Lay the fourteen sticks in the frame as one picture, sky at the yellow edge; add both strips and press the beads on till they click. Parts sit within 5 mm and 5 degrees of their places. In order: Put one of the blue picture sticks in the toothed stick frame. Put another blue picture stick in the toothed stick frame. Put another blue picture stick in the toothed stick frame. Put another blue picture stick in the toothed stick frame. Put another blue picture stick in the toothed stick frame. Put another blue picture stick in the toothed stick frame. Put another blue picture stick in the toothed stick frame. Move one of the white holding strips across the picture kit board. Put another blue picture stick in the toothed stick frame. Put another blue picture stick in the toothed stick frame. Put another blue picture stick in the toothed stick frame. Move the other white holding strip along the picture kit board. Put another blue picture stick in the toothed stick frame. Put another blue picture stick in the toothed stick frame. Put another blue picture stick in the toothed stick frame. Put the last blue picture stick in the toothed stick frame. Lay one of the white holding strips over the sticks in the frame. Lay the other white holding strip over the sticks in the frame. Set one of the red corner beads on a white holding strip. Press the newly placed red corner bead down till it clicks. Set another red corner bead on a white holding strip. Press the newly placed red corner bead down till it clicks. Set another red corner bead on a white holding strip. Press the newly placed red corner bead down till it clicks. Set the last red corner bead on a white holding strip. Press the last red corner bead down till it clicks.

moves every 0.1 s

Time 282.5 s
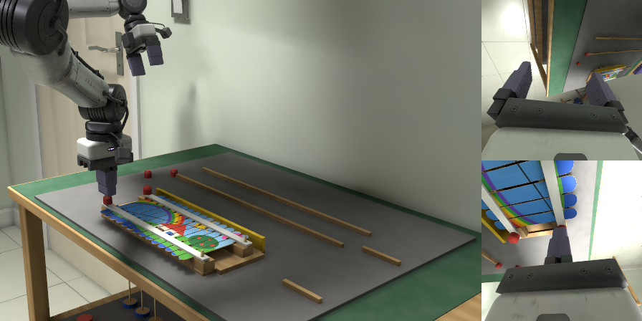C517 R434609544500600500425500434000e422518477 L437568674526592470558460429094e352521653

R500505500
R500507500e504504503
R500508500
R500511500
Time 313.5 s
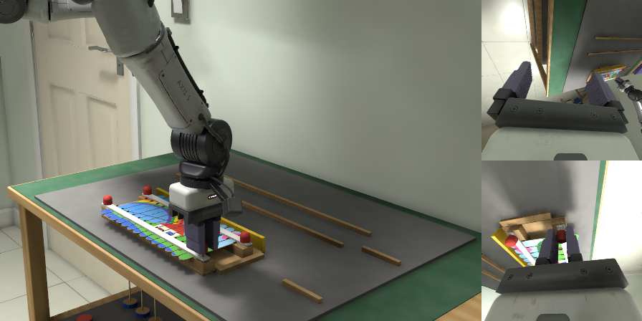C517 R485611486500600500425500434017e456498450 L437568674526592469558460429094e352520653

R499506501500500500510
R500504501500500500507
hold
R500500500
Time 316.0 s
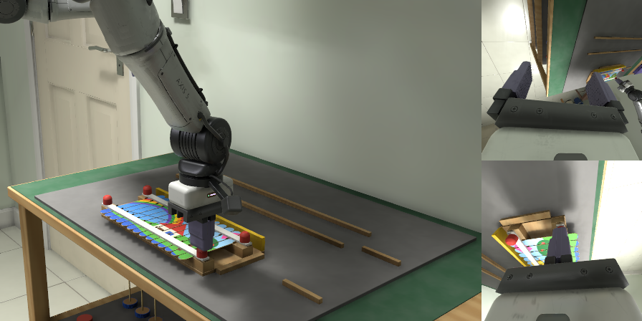C517 R485611486500600500425500434000e456497450 L437568674526592469558460429094e352520653

R500513501
R500514501
hold
hold
R500509501
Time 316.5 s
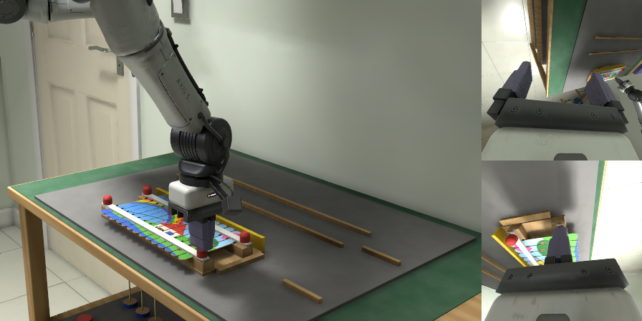C517 R485611486500600500425500434000e456497450 L437568674526592469558460429094e352520653

R500504501
R500500501
R500496501500500500524
hold
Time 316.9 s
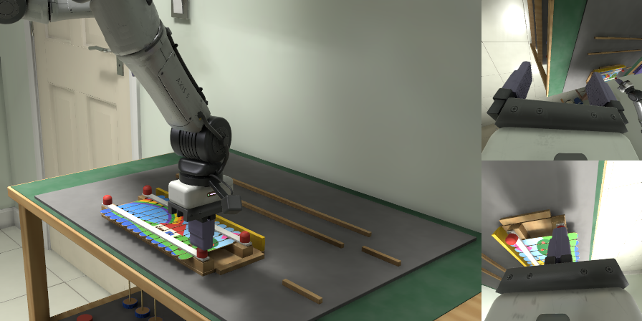C517 R485610486500600500425500434000e456497449 L437568674526592470558460429094e352521653

R501498499
hold
hold
hold
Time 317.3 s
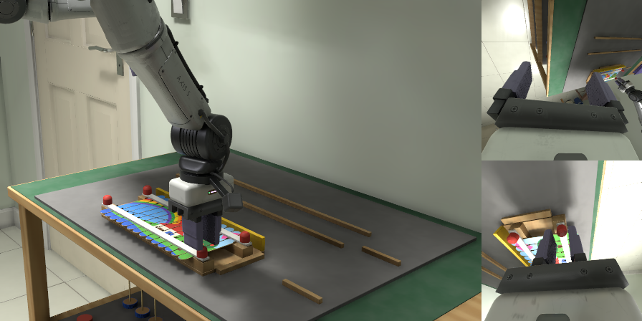C517 R485609486500600500425500434024e456496449 L437568674526592470558460429094e352520653

hold
R500506500
R500511501
R500510501
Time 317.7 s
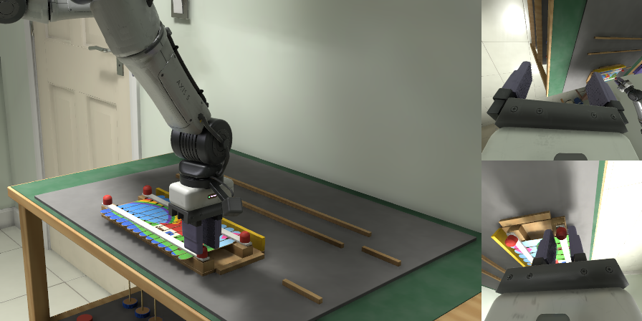C517 R485612486500600500425500434024e456498450 L437568674526592469558460429094e352520653

R500505500
hold
hold
R500501500500500500490
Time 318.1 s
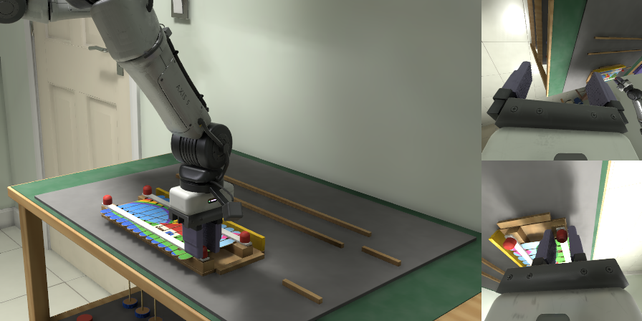C517 R485613486500600500425500434024e456499451 L437568674526592470558460429094e352520653

hold
R500500500
hold
hold
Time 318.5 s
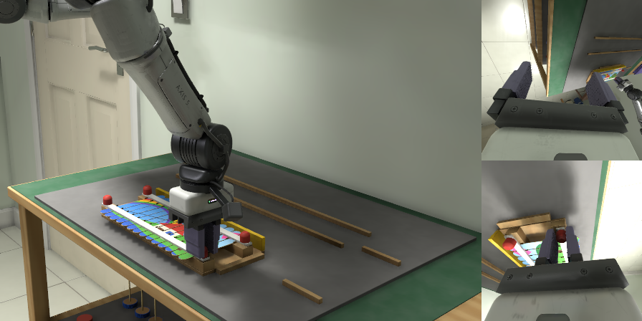C517 R485613486500600500425500434017e456499451 L437568674526592470558460429094e352520653

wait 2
R500499500
R500497500
R500497500
R500498500
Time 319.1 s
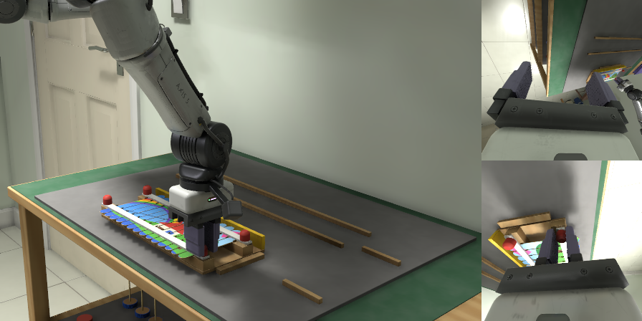C517 R485612486500600500425500434017e456499451 L437568674526592470558460429094e352520653

hold
hold
R500501500
R500503500500500500510
R500502500500500500506
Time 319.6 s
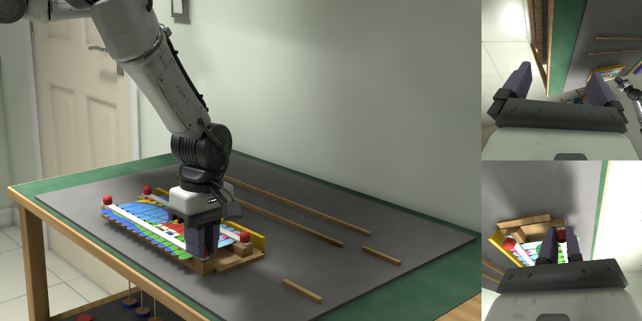C517 R485613486500600500425500434017e456499451 L437568674526592470558460429094e352520653

hold
hold
hold
hold
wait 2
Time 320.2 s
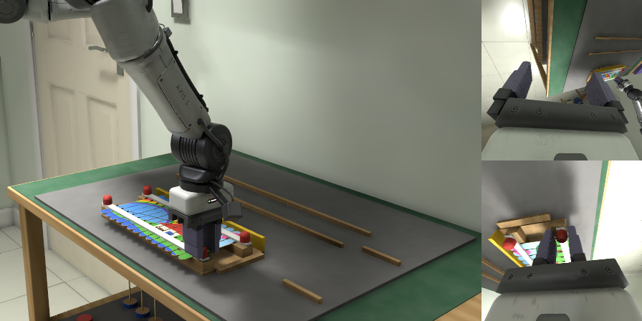C517 R485613486500600500425500434023e456499451 L437568674526592470558460429094e352520653

R500492500e504492495
R500482500500500500537
R502470500
R504462503
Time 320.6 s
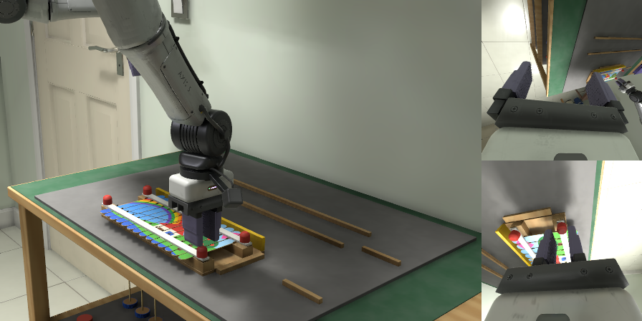C517 R485606487500600500425500434023e457493447 L437568674526592469558460429094e352520653

R511456509
R517454515
R520458518e523476491
R519464517e523482495
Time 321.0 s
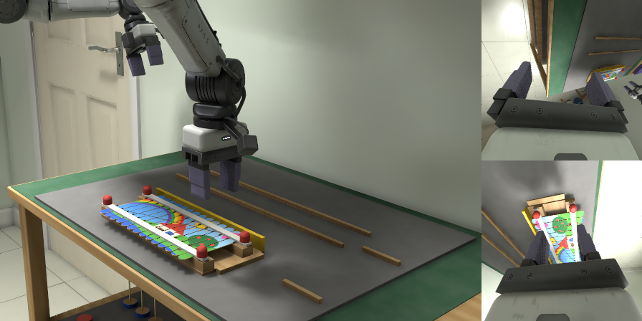C517 R491587492500600500425500434053e465482442 L437568674526592469558460429094e352520653

R516473513e518486497
R510482509
R505491505
R502497502
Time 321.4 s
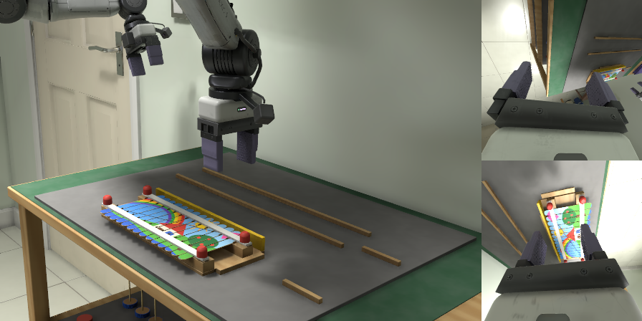C517 R496578496500600500425500434060e470477441 L437568674526592469558460429094e352520653

hold
R500500500
hold
hold
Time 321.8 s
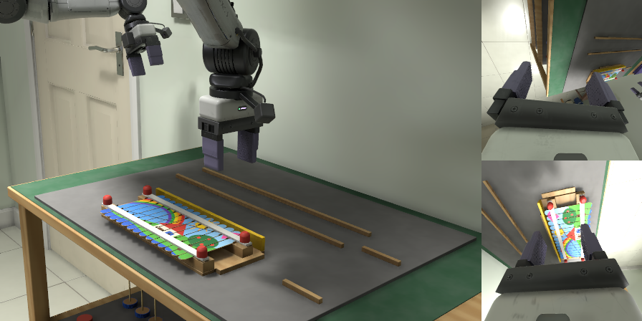C517 R496578496500600500425500434060e470477441 L437568674526592470558460429094e352520653

hold
hold
hold
hold
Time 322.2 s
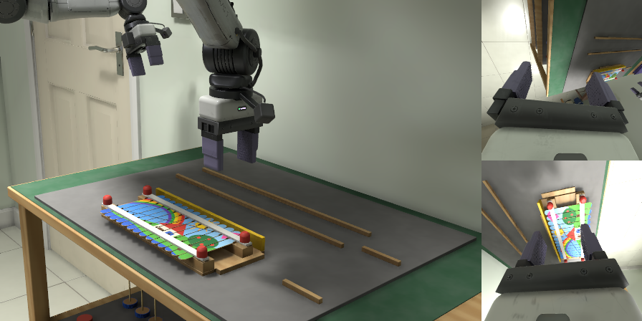C517 R496578496500600500425500434060e470477441 L437568674526592470558460429094e352520653

done
